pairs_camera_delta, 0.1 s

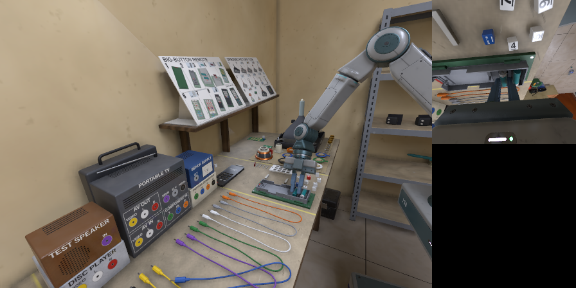R 305 176 750, -23 97 -12, 81 12 -57, 13. Base. Camera 479, -9 -94 -33

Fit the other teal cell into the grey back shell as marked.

position x=+0 y=+2 z=+1 grip=-1 | base forward=+0 left=+0 turn_left=+0.0
